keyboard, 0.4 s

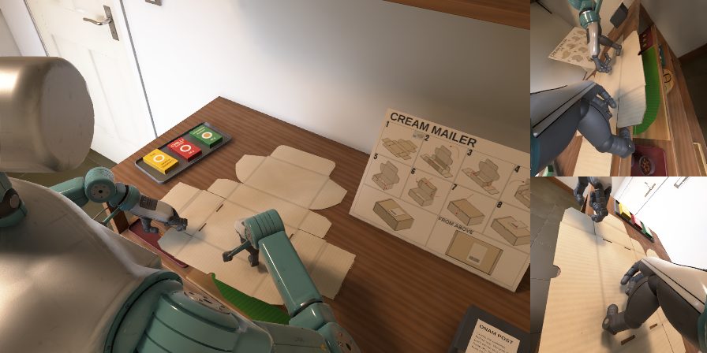R -70 837 635, 0 100 -1, -34 1 94, 29, tips 16 16 107, 16 78 108, 6 44 74. L -282 834 704, 11 98 14, -99 10 4, 29, tips 16 -16 107, 16 -78 107, 6 -44 74. Base. Camera 847, -2 68 74, 100 3 0

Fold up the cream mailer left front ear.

R> f9 L> f9
